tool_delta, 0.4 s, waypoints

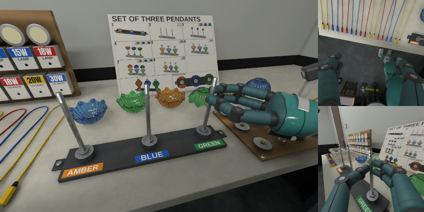R 112 127 231, -88 1 48, 48 -1 88, 4, tips 0 -11 146, 12 11 147, -12 10 147. L -424 -50 13, 0 100 0, 93 0 37, 126, tips 0 75 145, 12 -74 147, -12 -74 147. Base. Head -18 32. Camera 242, 0 53 85, 100 0 0

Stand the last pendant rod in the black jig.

R499500500500500500513t500492500i500508500m500508500 L500500500 B500500500
